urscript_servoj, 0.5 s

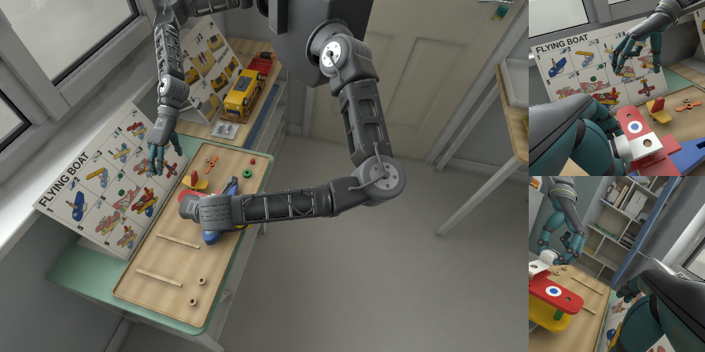R joints 85 21 -104 97 36 -32 65, 547 124 167, 17 28 -94, 68 67 32, 96, tips 15 -12 123, 23 106 124, 6 106 125, -10 41 66. L joints 30 67 -33 96 104 -66 -25, 496 328 150, -24 -25 -94, -73 68 1, 26, tips 15 -26 124, 24 -67 125, 6 -67 125, -10 -42 56. Torso joints 268. Base. Camera 500 781 867, -23 -55 -81, -91 42 -3
servoj([1.4906, 0.3633, -1.8112, 1.6955, 0.6293, -0.5607, 1.1404]) # right
rq_move(0) # right
set_thumb([0.015, -0.012, 0.123]) # right
set_index([0.023, 0.106, 0.124]) # right
set_middle([0.006, 0.106, 0.125]) # right
set_ring([-0.010, 0.041, 0.066]) # right
servoj([0.5216, 1.1697, -0.5758, 1.6814, 1.8080, -1.1479, -0.4314]) # left
rq_move(186) # left
set_thumb([0.015, -0.026, 0.124]) # left
set_index([0.024, -0.067, 0.125]) # left
set_middle([0.006, -0.067, 0.125]) # left
set_ring([-0.010, -0.042, 0.056]) # left
set_torso([0.268])
set_base([0.000, 0.000, 0.0000])

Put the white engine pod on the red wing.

set_middle([0.005, 0.106, 0.125]) # right
servoj([0.4937, 1.1492, -0.5860, 1.6569, 1.7951, -1.1208, -0.4645]) # left
rq_move(225) # left
set_thumb([0.017, -0.046, 0.118]) # left
set_index([0.023, -0.056, 0.122]) # left
set_middle([0.006, -0.058, 0.122]) # left
set_base([0.000, 0.000, 0.0003])
